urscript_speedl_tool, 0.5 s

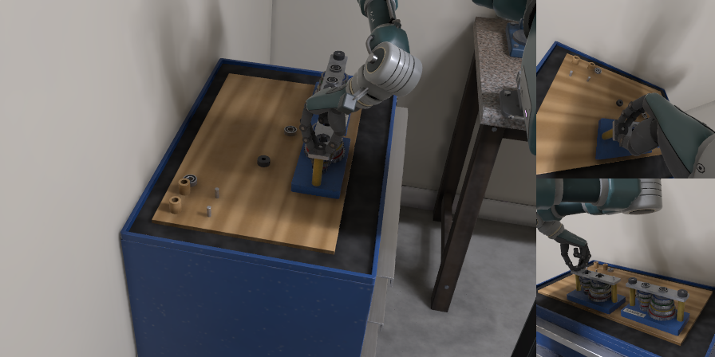R 121 707 990, -3 100 2, -79 -3 61, 18, tips 10 30 124, 24 61 125, 6 63 126, -10 43 56, -22 41 51. Base. Camera 831, 2 62 78, 100 -3 0

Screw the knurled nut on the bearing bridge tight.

speedl(in_tool([-0.001, 0.001, -0.003, -0.01, 0.04, -0.30]), a=5)
rq_move(204)
set_thumb([-0.018, -0.043, 0.013])
set_index([0.004, 0.018, 0.005])
set_middle([0.001, 0.023, 0.009])
set_ring([0.000, 0.000, 0.000])
set_little([0.000, 0.000, 0.000])
set_base([0.000, 0.000, 0.000])
